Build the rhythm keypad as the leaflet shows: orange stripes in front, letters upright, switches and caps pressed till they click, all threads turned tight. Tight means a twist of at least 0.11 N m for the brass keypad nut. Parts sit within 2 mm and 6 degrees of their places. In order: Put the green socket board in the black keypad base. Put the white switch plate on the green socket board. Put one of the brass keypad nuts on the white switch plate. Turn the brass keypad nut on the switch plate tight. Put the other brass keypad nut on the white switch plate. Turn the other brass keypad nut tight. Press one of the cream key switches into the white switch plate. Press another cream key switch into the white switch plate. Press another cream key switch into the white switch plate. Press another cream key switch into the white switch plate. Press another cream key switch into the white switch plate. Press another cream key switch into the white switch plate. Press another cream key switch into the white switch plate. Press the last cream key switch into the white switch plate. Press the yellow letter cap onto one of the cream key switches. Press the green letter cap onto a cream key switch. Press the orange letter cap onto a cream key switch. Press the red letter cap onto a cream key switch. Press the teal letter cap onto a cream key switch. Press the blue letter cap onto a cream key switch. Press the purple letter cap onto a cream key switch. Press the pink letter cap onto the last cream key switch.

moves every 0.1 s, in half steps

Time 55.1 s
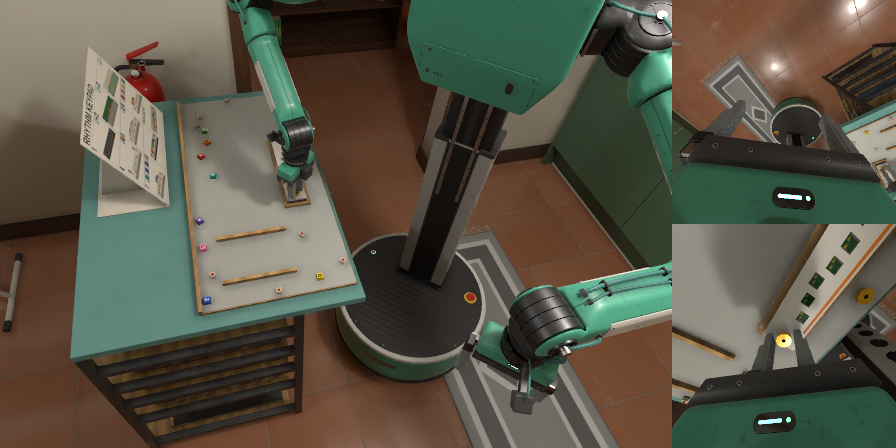C552 R484759482499600499545501590027e457648552 L576696322501600500412501548110e667647356

R503502502503388500500
R503502502502388501500
R506500502500388500500
R506500502500396500483
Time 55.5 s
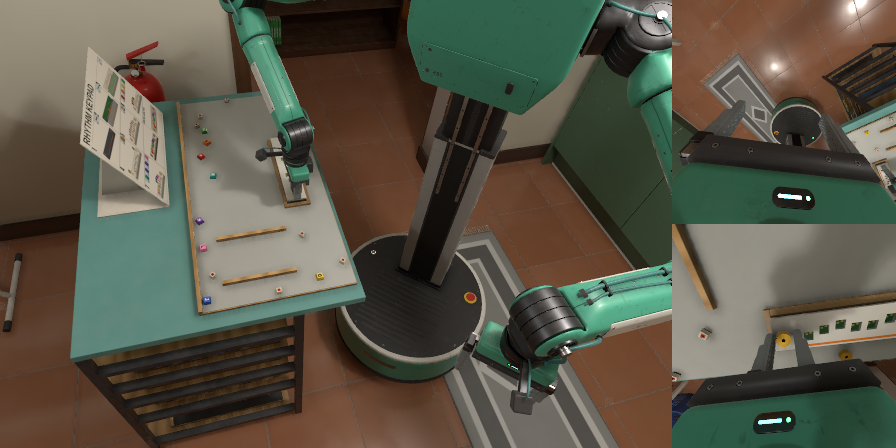C552 R484759481499600500460500592027e454646548 L576696322501600500412501548110e667647356

R503500502500436500500
R502502504500478500500
hold
R503502502502508501500
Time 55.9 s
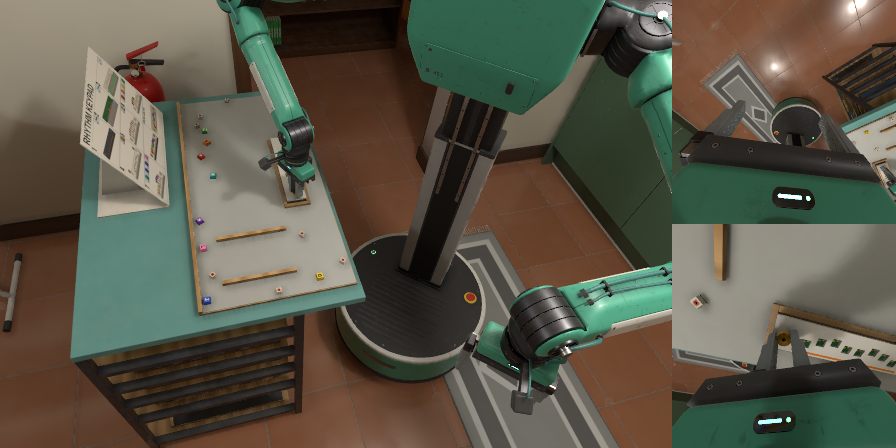C552 R484759481499600500435500576019e453645547 L576696322501600500412501548110e667647356

R503502502500550500500
R503502502500592500500
R503502502500610500500
R503502502500614500500
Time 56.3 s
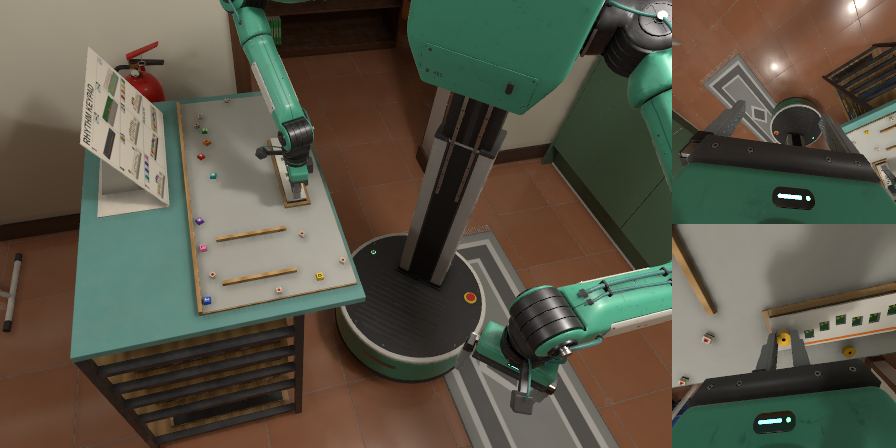C552 R484759481499600500478500597019e455646549 L576696322501600500412501548110e667647356

R503502502500614500500
R503502502500614500500
R502502501500612500500
R502502501500612500500
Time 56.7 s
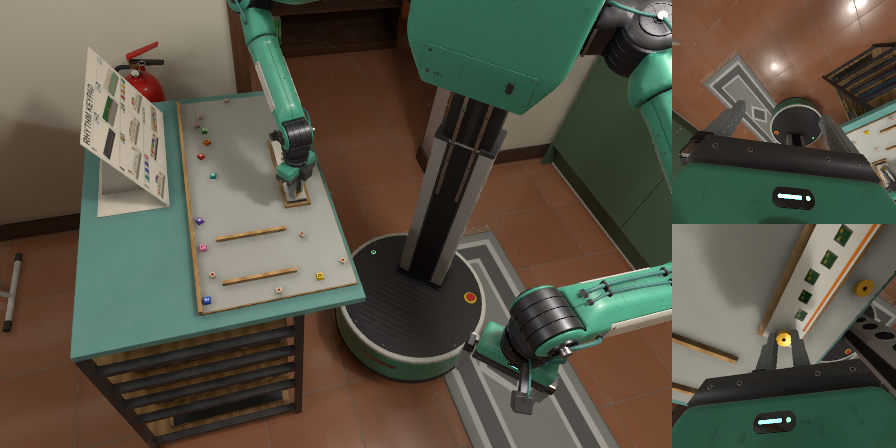C552 R484759481499600500569501572019e459650554 L576696322501600500412501548110e667647356

R502502501500612500500
R502502501500612500500
R502502501500612500500
R503502500500612500500
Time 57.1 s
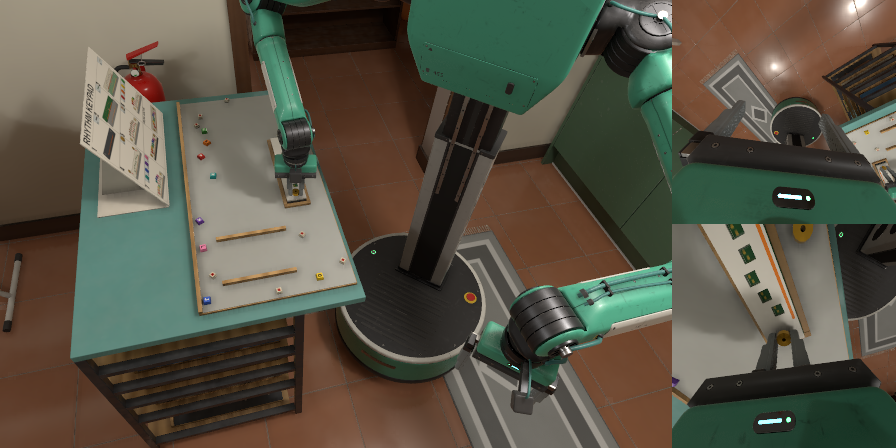C552 R484759482500600500600500494019e466654560 L576696322501600500412501548110e667647356

R503502500500612500500
R503502500500614500500
R503502500499614502500
R502502497499612502500
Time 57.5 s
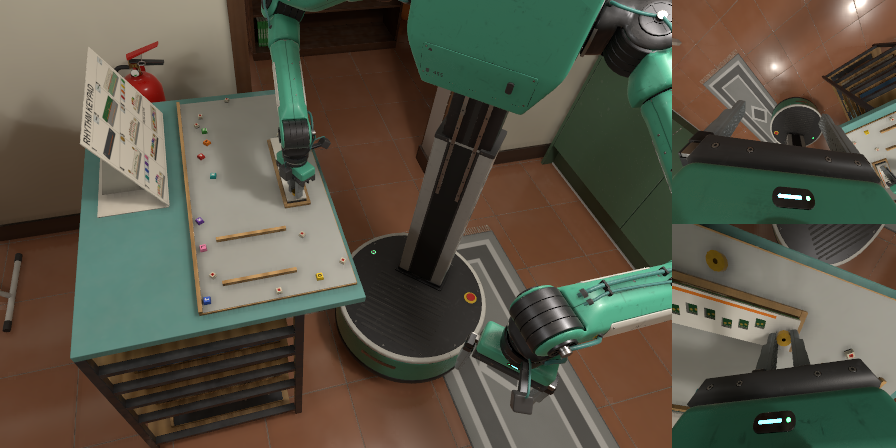C552 R484759482499600500559500419019e480662567 L576696322501600500412501548110e667647356

R502502497500612500500
R502502497499612502500
R501500496499612502500
R499500494497612500500
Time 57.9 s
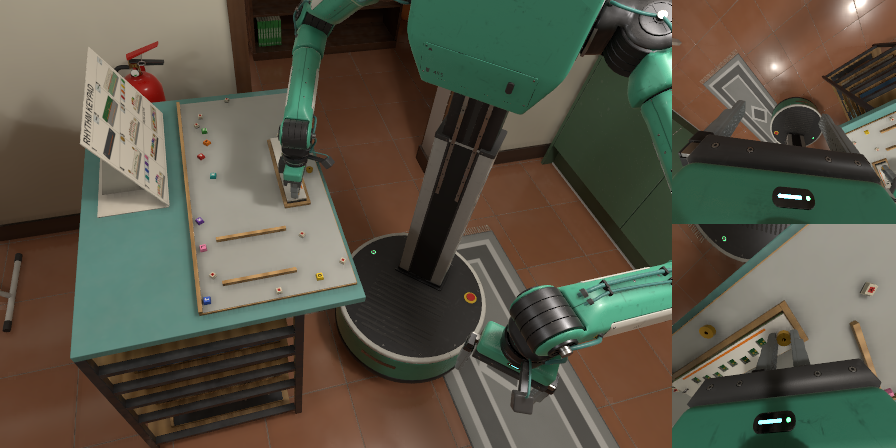C552 R484759482499600501476501403019e502674571 L576695322501600500412501548110e667647356

R500500493497612500500
R499500492498612503500
R498500493498612503500
R496500492496612502500
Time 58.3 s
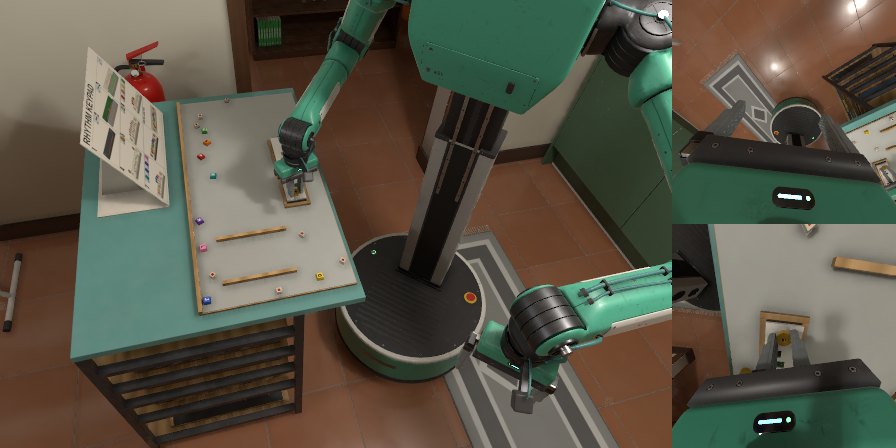C552 R484759483499600501415500447019e529686565 L576695322501600500412501548110e667647356

R496500492496612502500e569546437
R496500492496604502500e519528459
R496500492496562502500e488516476
R496500492496520502500e478512483
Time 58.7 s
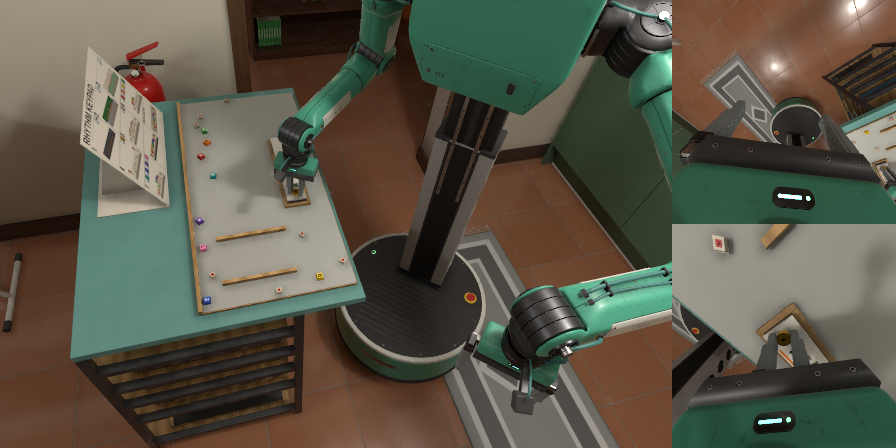C552 R485759483500600501403500525019e541690559 L576696322501600500412501548110e667647356

hold
hold
R496500492498498503510
R496500492498498503508
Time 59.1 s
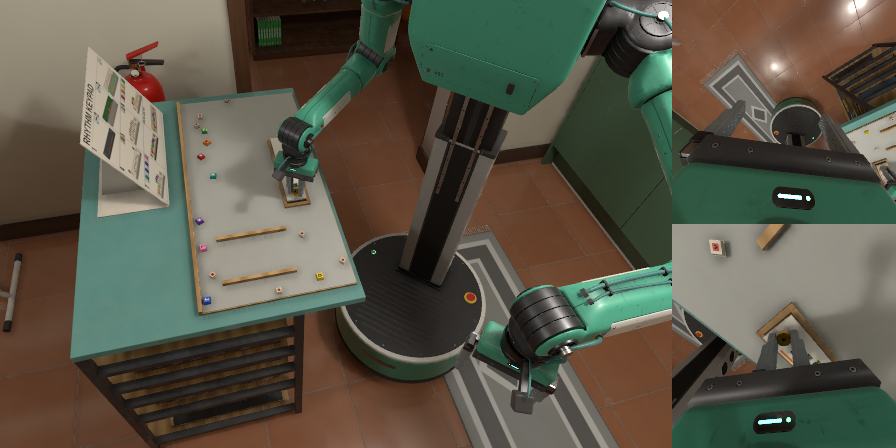C552 R484759483500600501404500527027e541691559 L576695322501600500412501548110e667647356

hold
hold
R504500501500492500500
R504500501500450500500
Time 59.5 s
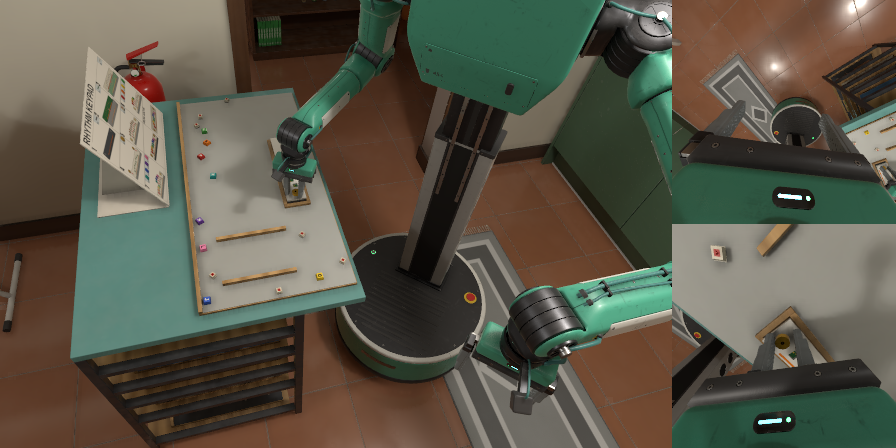C552 R484759482499600500403499524027e540690559 L576696322501600500412501548110e667647356

R504500501502408501500
R504502501502390501500
R503502502500386500500e361456524
R503502502500386500500
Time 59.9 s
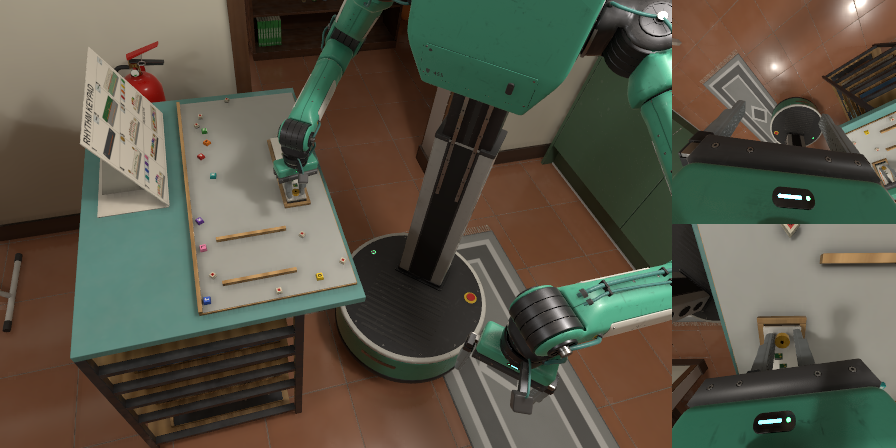C552 R484759482499600500409499458028e517682569 L576696322501600500412501548110e667647356

R503502502500388500500
R504500501500386500500
R504500501500386500500e374448477
R503500502502388501500
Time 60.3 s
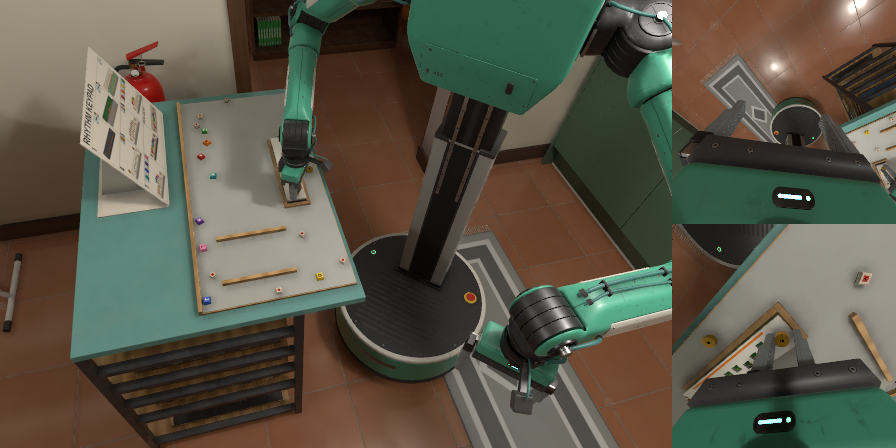C552 R484759482499600500474500403028e492669570 L576696322501600500412501548110e667647356

R503500502502388501500
R505500504501388498500
R505500504501388498500
R505502504500388500500
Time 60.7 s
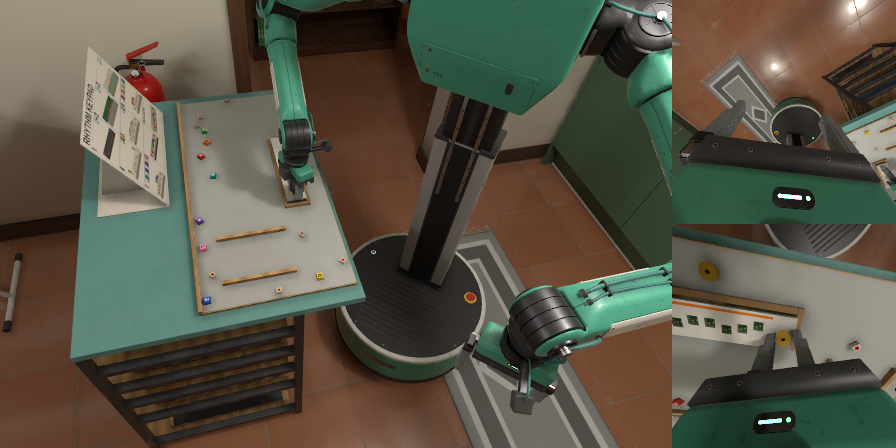C552 R484759482499600500566501424027e473659563 L576696322501600500412501548110e667647356

R503502502500388500500
R503500502501388498500
R503500502501388498500
R505500504500388500500
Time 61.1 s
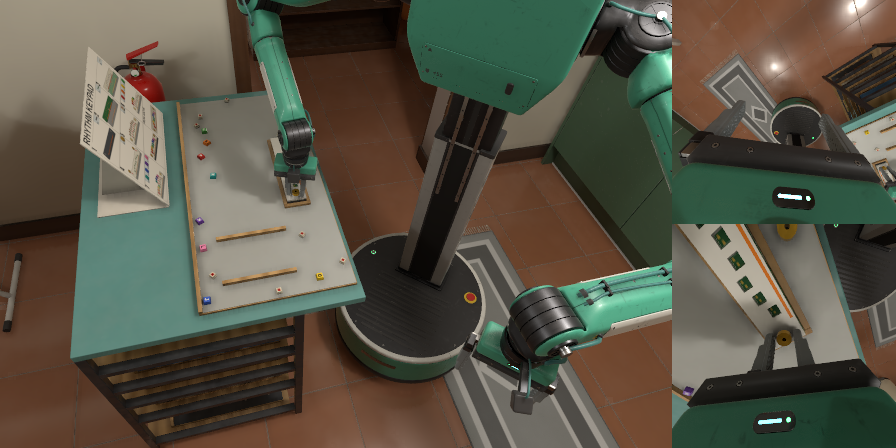C552 R484759481499600500600501502027e463652557 L576696322501600500412501548110e667647356

R505500504500388500500
R503500502501388498500
R503500502501386498500
R506502502500386500500
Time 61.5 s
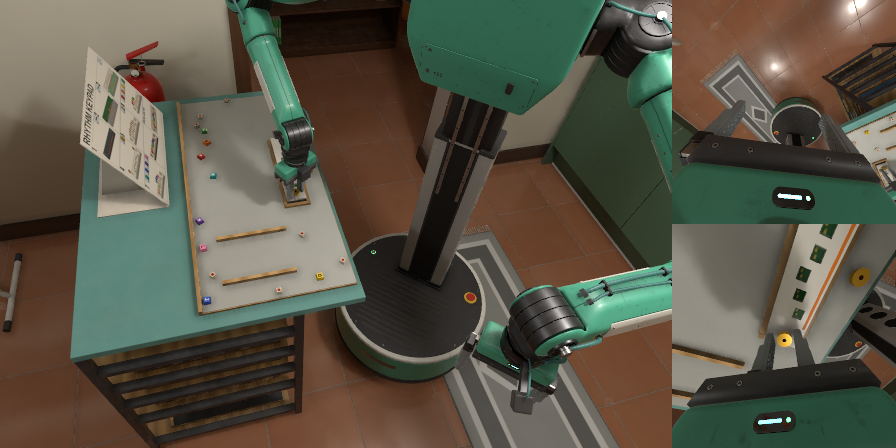C552 R484759482499600500563501578027e457648551 L576696322501600500412501548110e667647356

R503502502500388500500
R503500502500388500500
R505500504500396500483
R505500504502436501500
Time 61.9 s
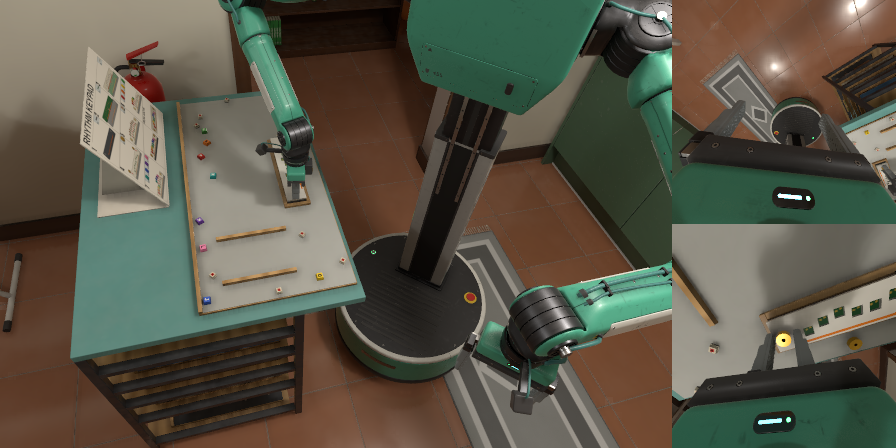C552 R484759482499600500484500599027e453645548 L576696322501600500412501548110e667647356

R504502501502478501500
R503502502
R503502502500510500500
R503502502500550500500
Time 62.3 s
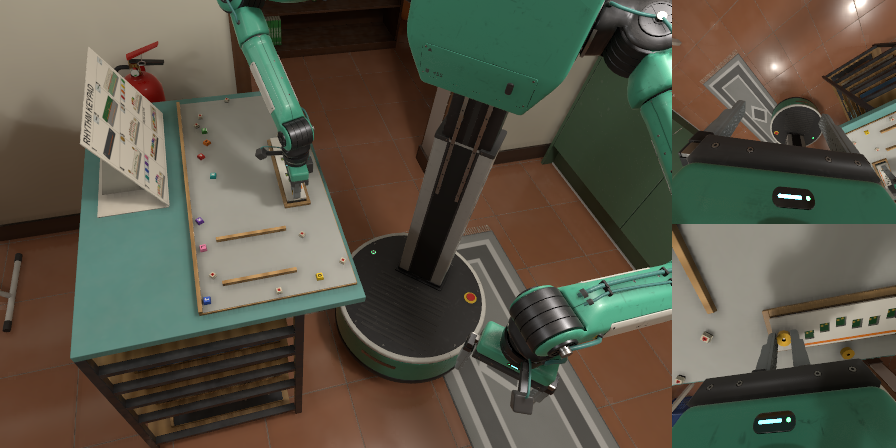C552 R484759482499600500475500597019e453645547 L576696322501600500412501548110e667647356

R503502502500590500500
R503502502500606500500
R504502501500610500500
R504502501500610500500
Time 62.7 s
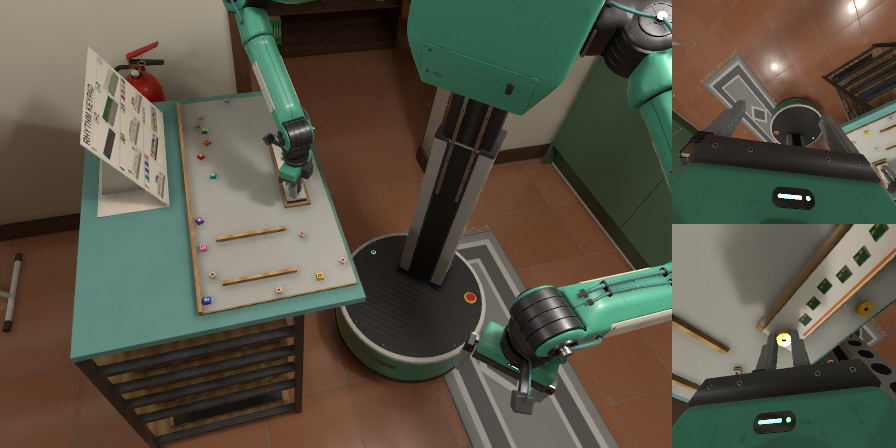C552 R484759482499600500551500586019e456648551 L576696322501600500412501548110e667647356

R504502501500610500500
R504502501500612500500
R504502501500610500500
R503502500499610502500
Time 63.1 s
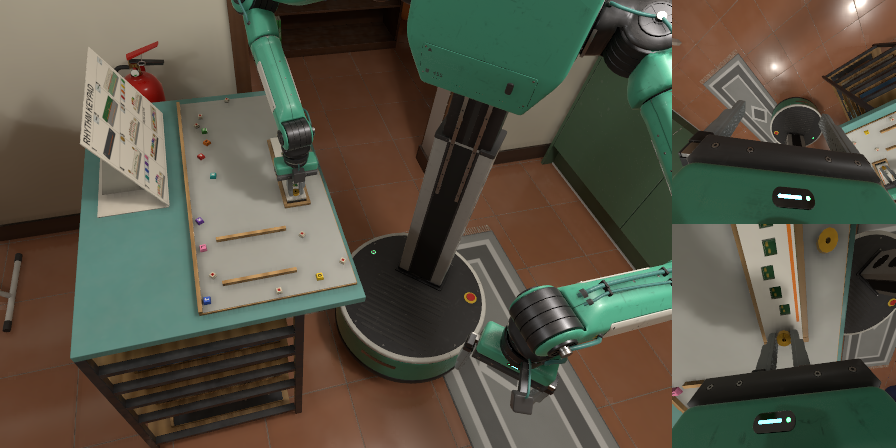C552 R484759482499600500598501518019e461651556 L576696322501600500412501548110e667647356

R503502500499610502500
R504502498499612502500
R504502498499610502500e536532515
R504502498499610502500
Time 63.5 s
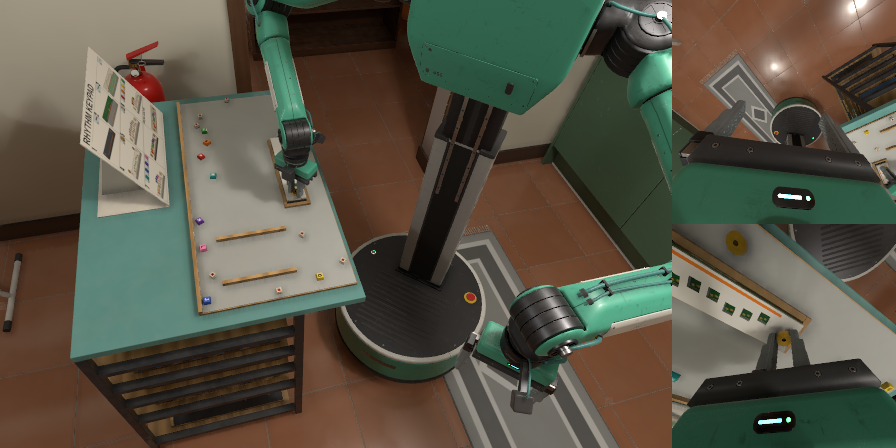C552 R484759482499600500578501437019e470657562 L576695322501600500412501548110e667647356

R502502497499610502500
R502502497499610502500
R502502497497610500500
R502502494497610500500
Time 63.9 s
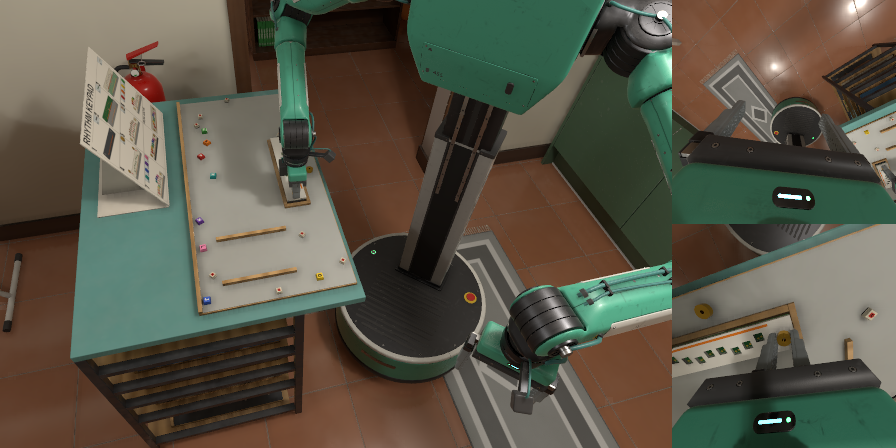C552 R484759482499600501504501400019e485666568 L576696322501600500412501548110e667647356

R502502494499610502500
R500502493499612502500
R500500493497612500500e597562481
R499500492496610502500
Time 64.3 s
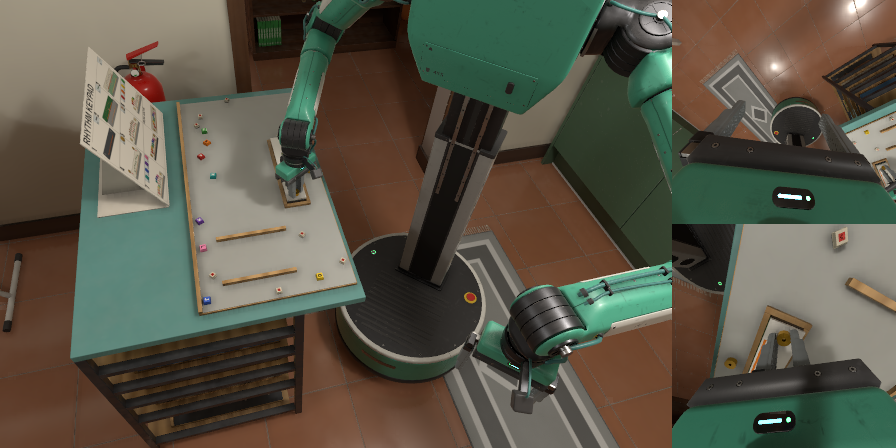C552 R484759483500600501426500432019e509678570 L576695322501600500412501548110e667647356

R499500492496610502500
R496500492496610502500e597560446
R496500492496602502500e583554440
R496500492498562503500e544536453
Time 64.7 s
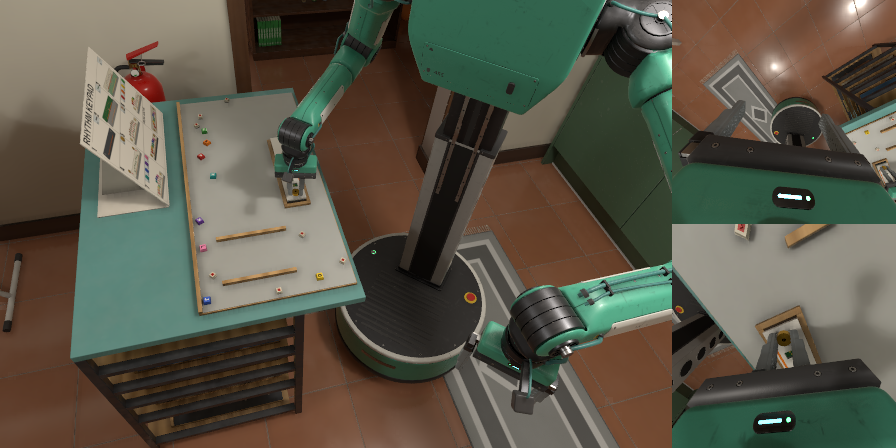C552 R485759483500600501400500509019e534688563 L576696322501600500412501548110e667647356

R496500492498520503500
hold
hold
R496500492498498503510
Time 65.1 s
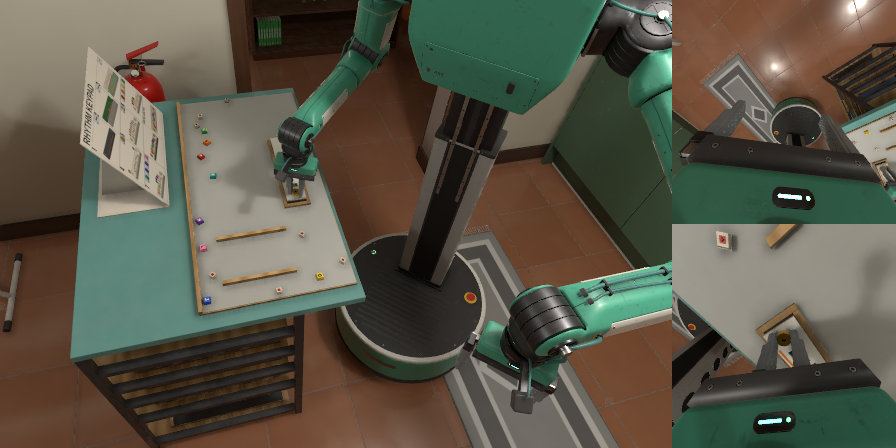C552 R485759483500600501402500518019e537689561 L576695322501600500412501548110e667647356

R496500492498498503508
hold
R506500499
R506500499499492502500
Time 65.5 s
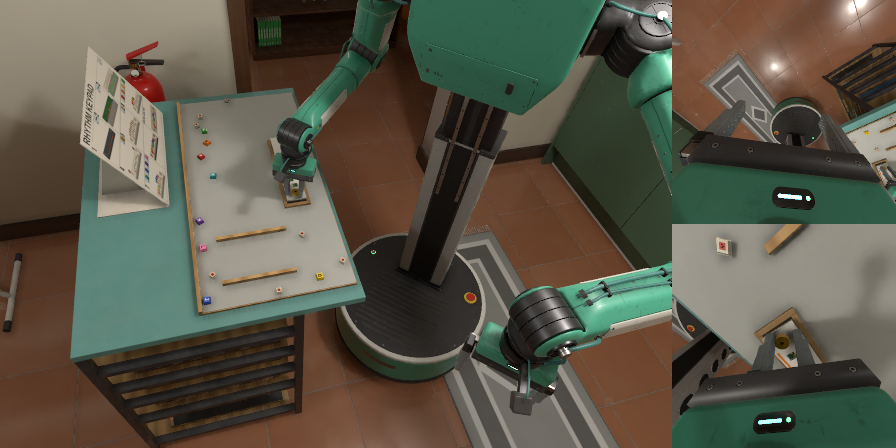C552 R484759482499600501402499517027e537689561 L576696322501600500412501548110e667647356

R504500501500452500500
R504502501500408500500
R503502502500390500500
R503502502500386500500e359454516
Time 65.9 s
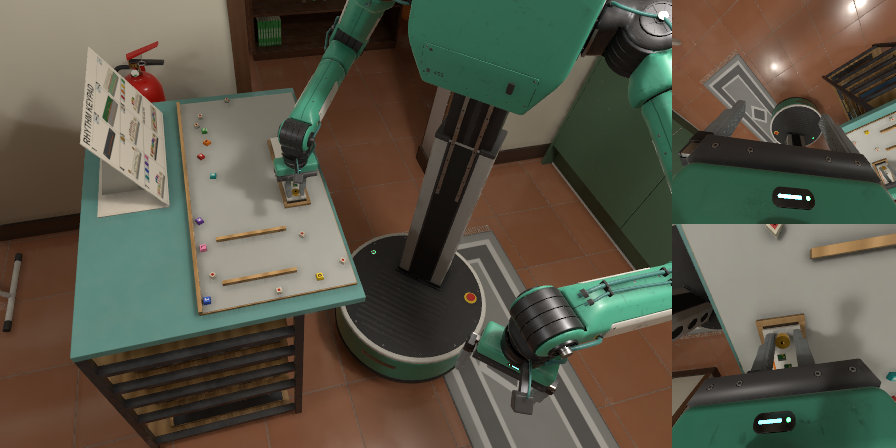C552 R484759482499600500408499461028e520683568 L576696322501600500412501548110e667647356

R503502502502386501500
R503500502502386501500
R503500502500386500500
R503500502500388500500
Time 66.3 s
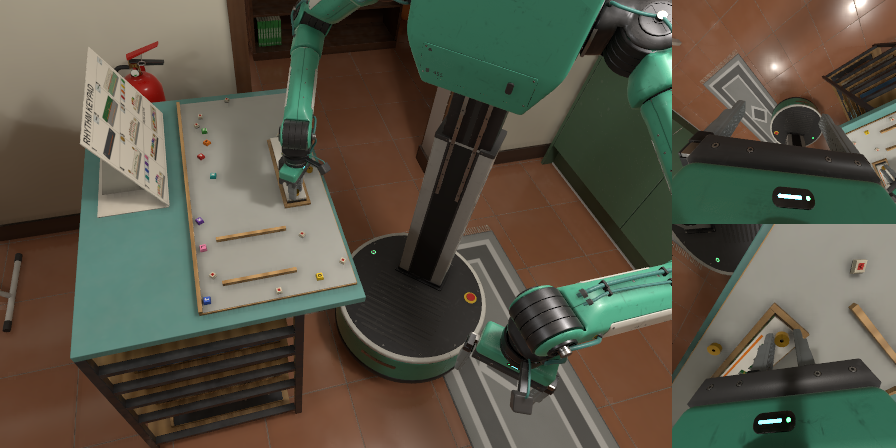C552 R484759482499600500472500404027e494670570 L576696322501600500412501548110e667647356

R503500502500388500500
R503500502500388500500e400454459
R503502502500388500500
R505500504502388501500
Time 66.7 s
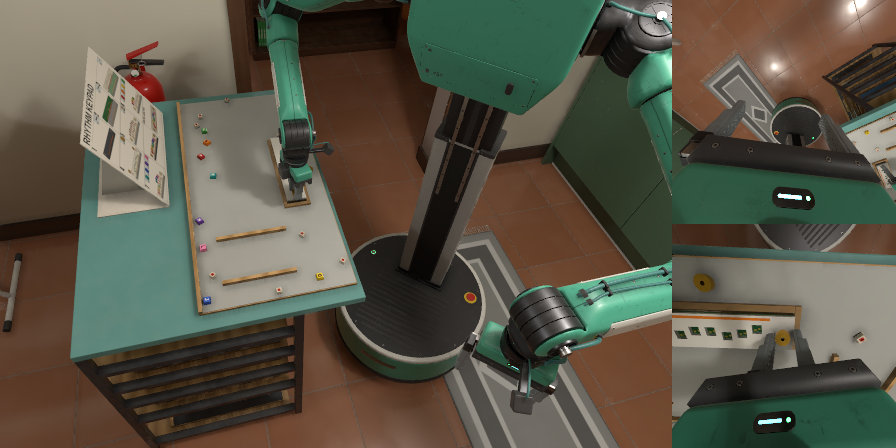C552 R484759482499600500555500417027e474660564 L576696322501600500412501548110e667647356

R505500504502388501500
R503500502501388498500
R503500502501388498500
R503500502500388500500
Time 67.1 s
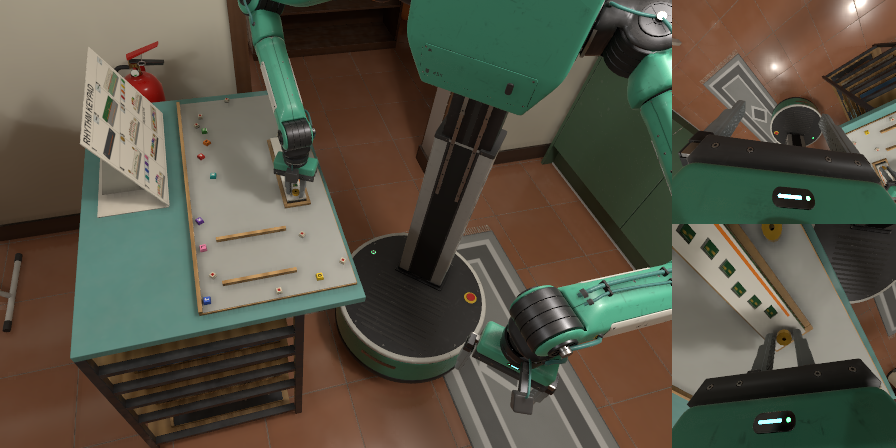C552 R484759482499600500599501488027e463653557 L576695322501600500412501548110e667647356

R505502504500386500500
R506502502501388498500
R503500502501388498500
R503500502500388500500
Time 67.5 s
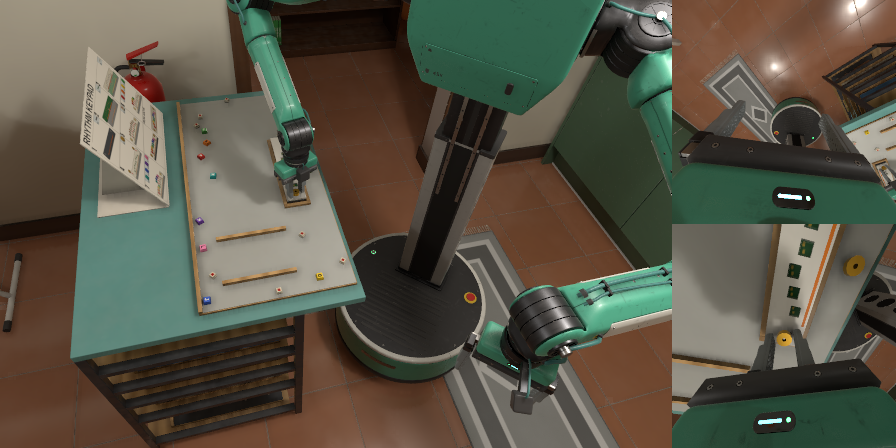C552 R484759482499600500572501569027e457648552 L576696322501600500412501548110e667647356

R503500502500388500500
R504500501500388500500
R506502502500388500500
R505502504502394501483
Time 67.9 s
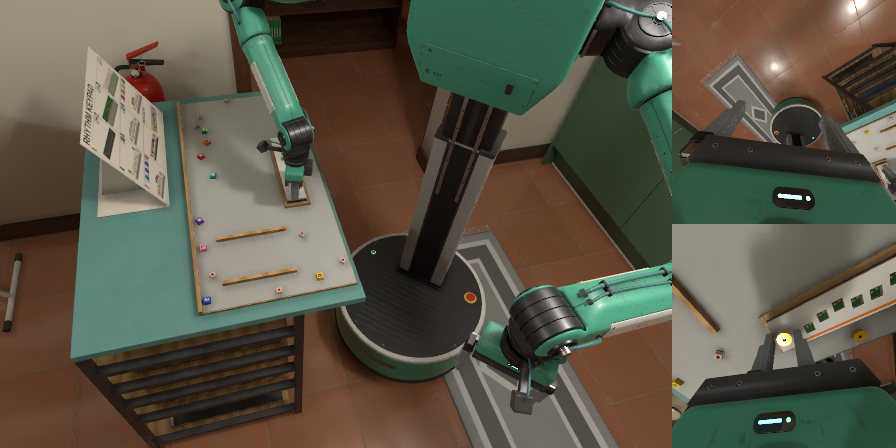C552 R484759481499600499494501600027e454646548 L576696322501600500412501548110e667647356

R503500502502436501500
R503500502501478498500
hold
R503500502502508501500
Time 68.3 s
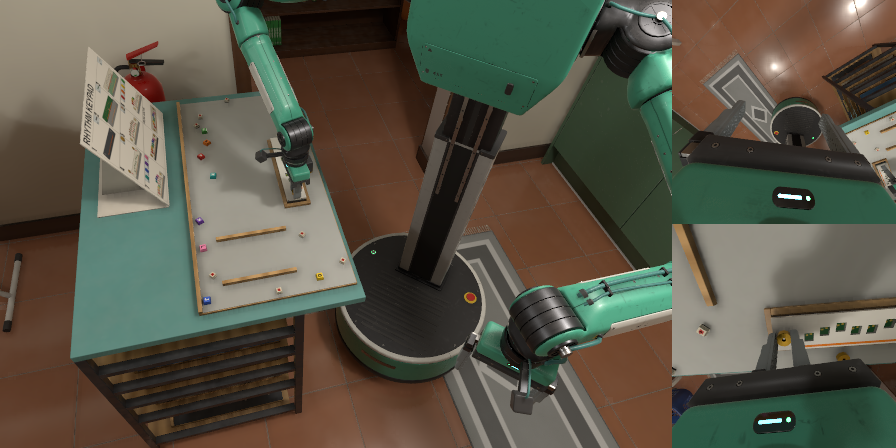C552 R484759482499600500465500594019e453645547 L576696322501600500412501548110e667647356

R503500502502550501500
R503500502500592500500
R503500502500610500500
R504500501500612500500
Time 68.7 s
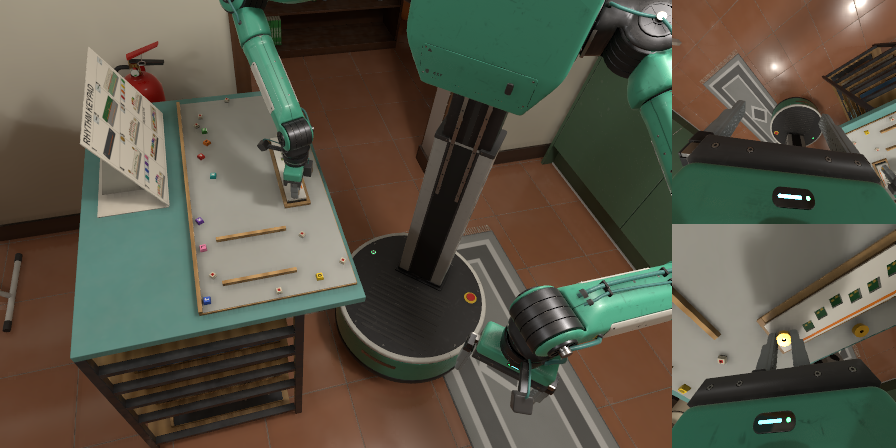C552 R484759482499600500524500597019e455647549 L576696322501600500412501548110e667647356

R504500501499612502500
R504500501499612502500
R504500501500612500500
R504500501500612500500
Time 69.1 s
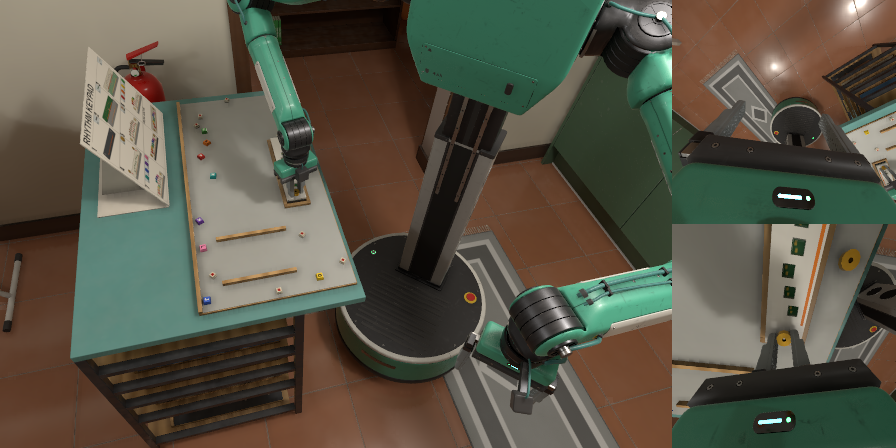C552 R484759482499600500589501545019e459650554 L576695322501600500412501548110e667647356

R503500500500614500500
R503500500500612500500
R504500498500612500500
R504500498499612502500
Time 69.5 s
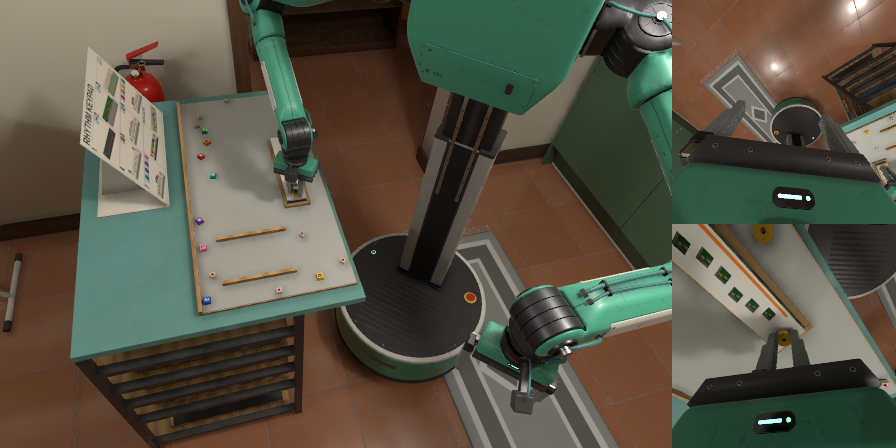C552 R484759482499600500592501460019e466655560 L576695322501600500412501548110e667647356

R504500498499612502500e541534516
R502500497499612502500
R502500497499612502500
R502500497499612502500
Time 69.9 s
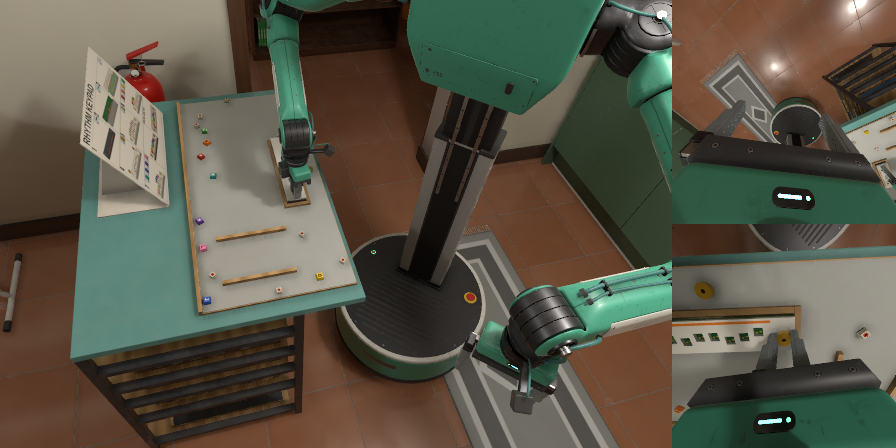C552 R484759482499600500528501404019e479662566 L576695322501600500412501548110e667647356

R502500494497612500500
R502500494497612500500
R500500493497612500500e592562495
R500500493497614500500
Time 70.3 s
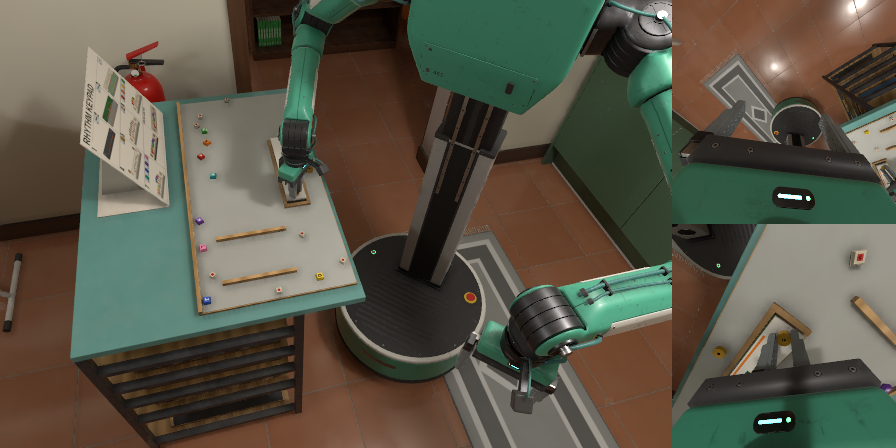C552 R484759482499600501445500417019e501674571 L576695322501600500412501548110e667647356

R500500493497612500500
R499500492496612502500e599562462
R499500492496612502500
R496500492496604502500
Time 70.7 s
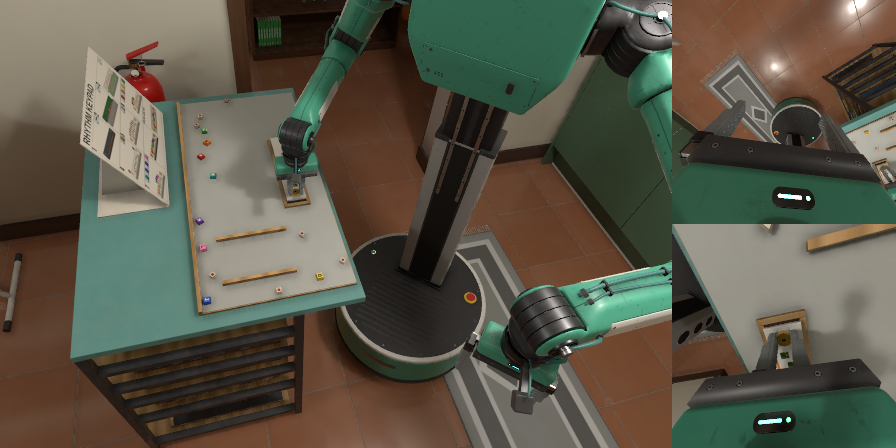C552 R484759483499600501402500478019e527685566 L576696322501600500412501548110e667647356

R498500493496564502500
R498500493499522502500
hold
hold
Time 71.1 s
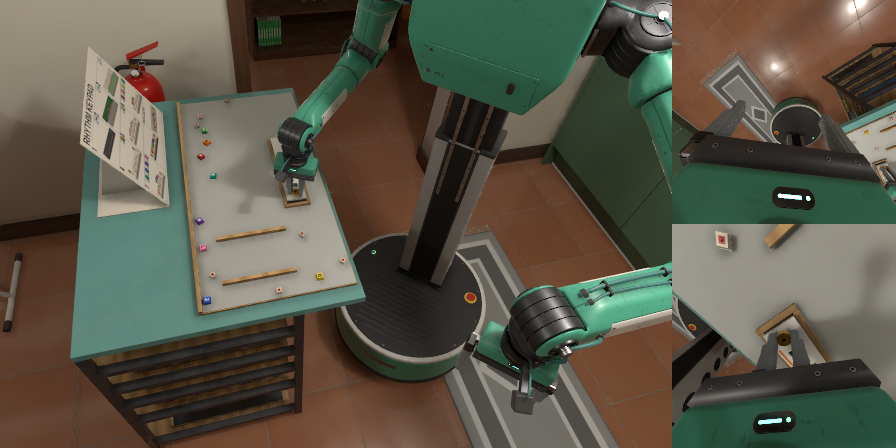C552 R485759483500600501402500519019e536689562 L576696322501600500412501548110e667647356

R498500493498498503510
R498500493498498503508
hold
hold
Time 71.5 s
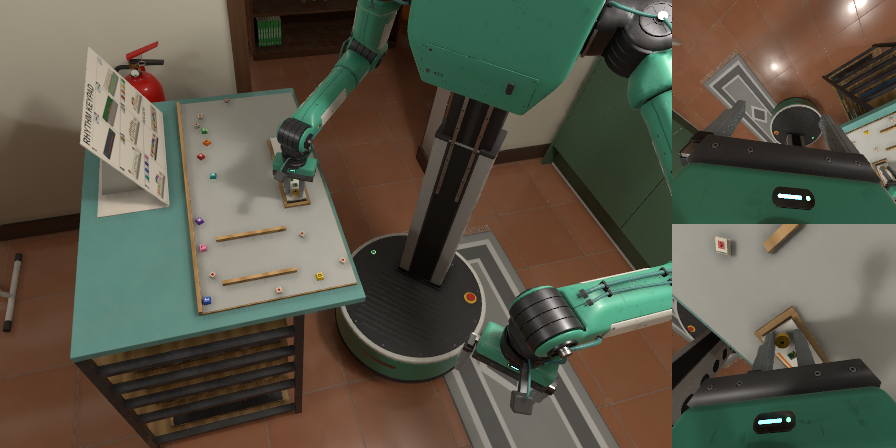C552 R484759482499600501402499518027e536689561 L576696322501600500412501548110e667647356

R506500499497490500500
R506500499500450500500e426488511
R504500501502408501500
R503502502502390501500
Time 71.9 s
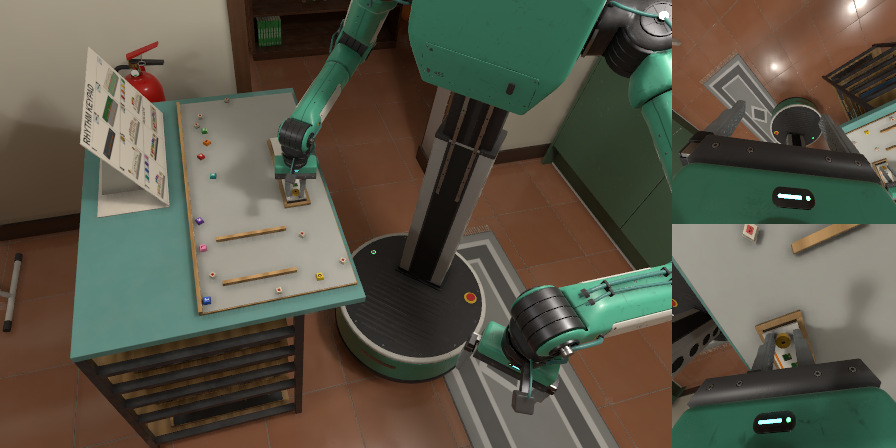C552 R484759482499600500402499481027e524684566 L576695322501600500412501548110e667647356

R503502502500388500500
R503502502501386498500e363450501
R503502502502386501500
R503500502500388500500
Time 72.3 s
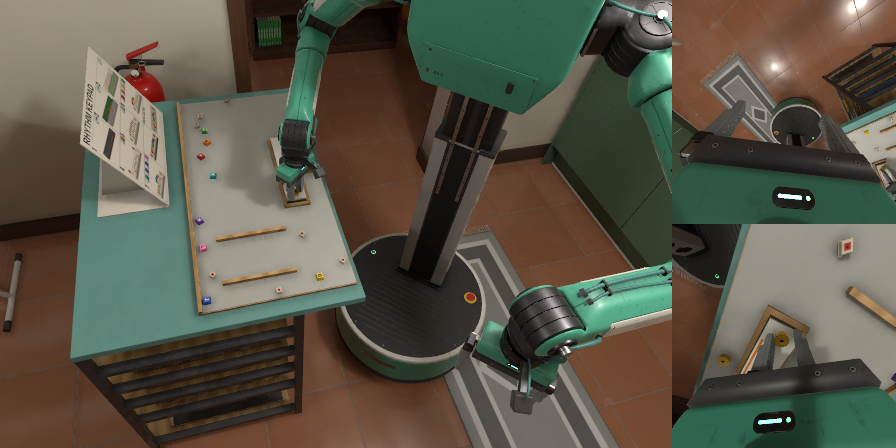C552 R484759482498600500451499413028e498673570 L576695322501600500412501548110e667647356

R504500501501388498500
R503500502500386500500
R503500502500388500500
R505500504500388500500
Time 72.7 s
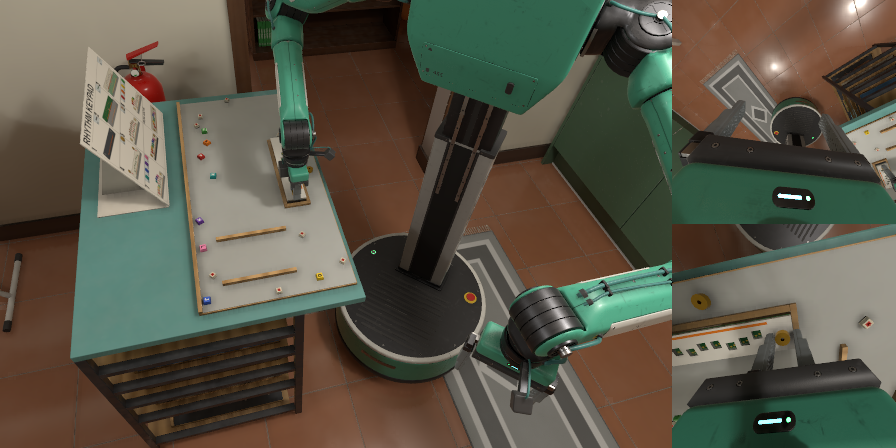C552 R484759482499600500536501407027e478662566 L576696322501600500412501548110e667647356

R505502504500388500500
R503502502500388500500
R503500502501388498500
R503500502501388498500
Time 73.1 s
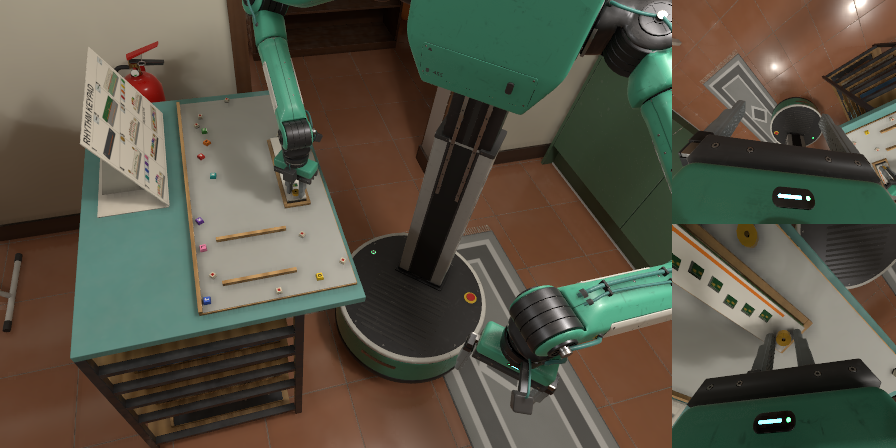C552 R484759482499600500594501467027e465654559 L576696322501600500412501548110e667647356

R503500502500388500500
R505500504500386500500
R505500504500388500500
R504502501500388500500
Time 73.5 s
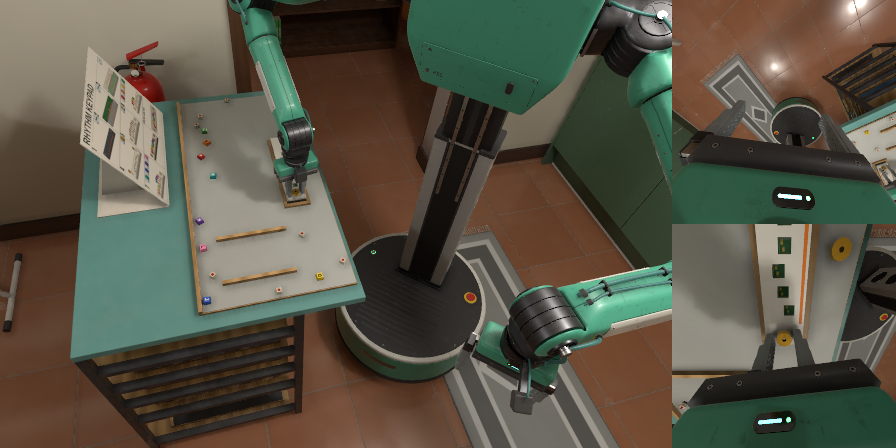C552 R484759482499600500586501551027e458649553 L576696322501600500412501548110e667647356

R504502501500386500500
R503500502502388501500
R505500504502388501500
R506502502501388498500
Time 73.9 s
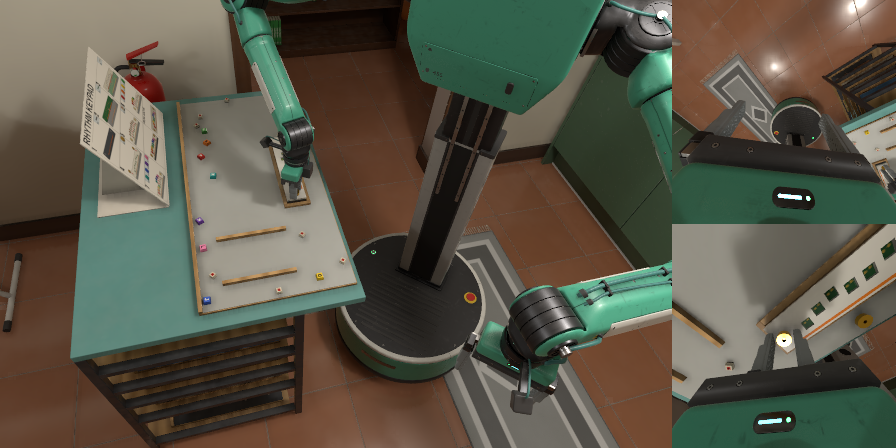C552 R484759482498600500516501599027e454646549 L576696322501600500412501548110e667647356

R503502502501396498483
R503500502500436500500
R503500502500478500500
hold
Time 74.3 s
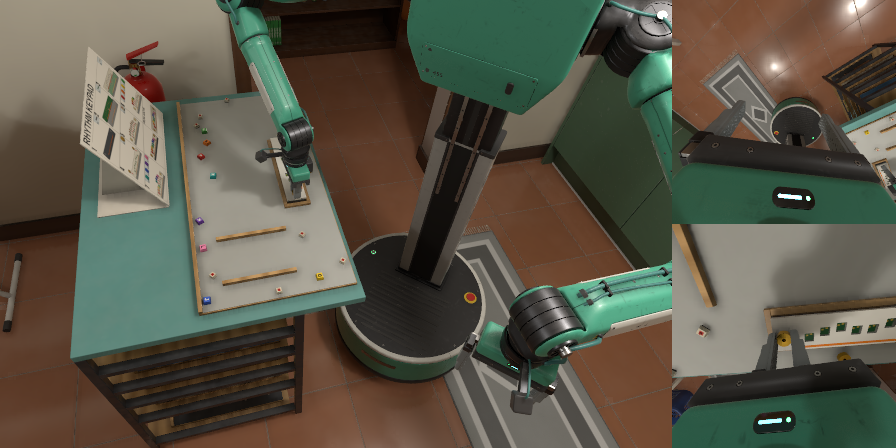C552 R484759482499600500466500594019e453645547 L576696322501600500412501548110e667647356

R503500502502508501500
R503500502502548501500
R503500502500592500500
R504500501500610500500
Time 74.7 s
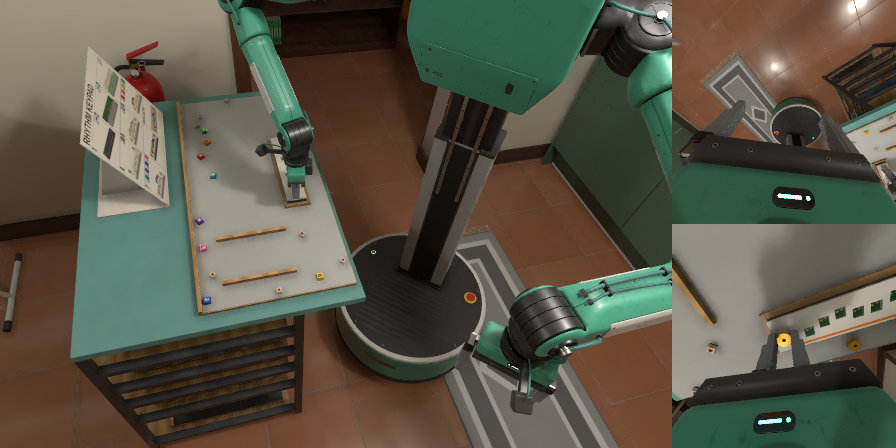C552 R484759482499600500502500600019e454646548 L576696322501600500412501548110e667647356

R504500501499612502500
R504500501499612502500
R504500501500612500500
R504500501500612500500e514516508
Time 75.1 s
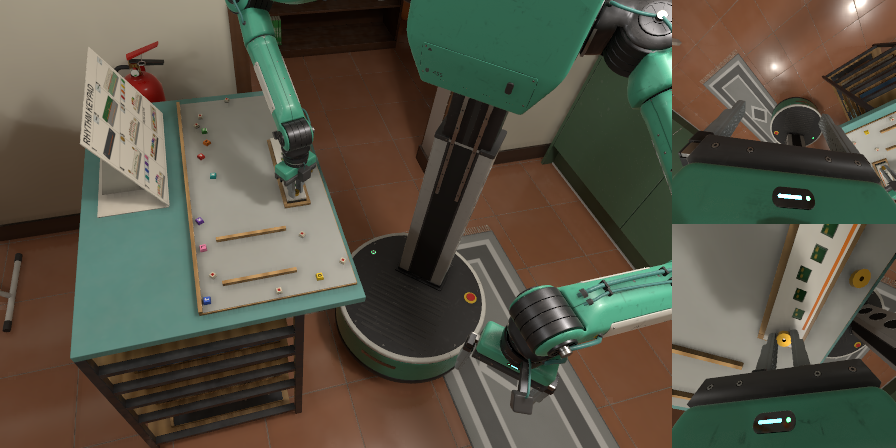C552 R484759482499600500578501563019e458649552 L576695322501600500412501548110e667647356

R504500501500614500500
R503500500500612500500
R503500500500612500500
R504500498499612502500
